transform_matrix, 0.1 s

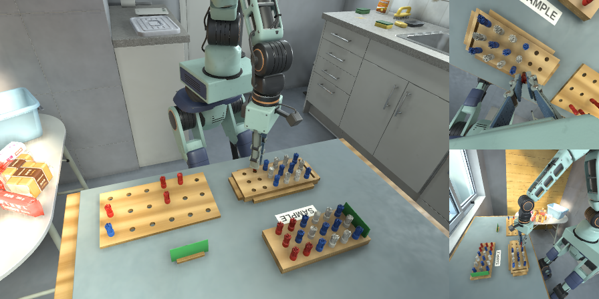R 422 -148 79, 0 0 -100, 50 -87 0, 13. Base. Camera 828 -549 563, -63 46 -63, 56 83 4
matrix: 0.867 0.499 0.001 0.422 0.499 -0.867 -0.002 -0.148 0.000 0.002 -1.000 0.079; gripper: 0.013
base: 0.000 0.000 0.000

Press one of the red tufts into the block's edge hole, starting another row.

matrix: 0.867 0.499 0.004 0.422 0.499 -0.867 -0.004 -0.147 0.001 0.006 -1.000 0.067; gripper: 0.000
